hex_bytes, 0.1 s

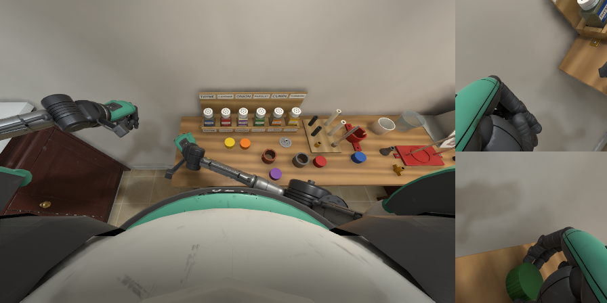R -185 612 316, -2 96 27, -64 -22 74, 44, tips 14 16 124, 24 74 125, 7 76 126, -10 40 66, -21 39 60. L -335 452 327, -18 98 7, -34 1 -94, 0, tips 21 -44 80, 17 -47 124, 6 -43 74, -10 -40 66, -22 -39 60. Base. Head 0 63. Camera 1434, 0 90 44, 100 0 0

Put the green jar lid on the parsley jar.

800800800800800800B6080078E801801863801800860804800800800800800800800800800800800800FFF800800800800800800800800800800800800800800800800800800800800
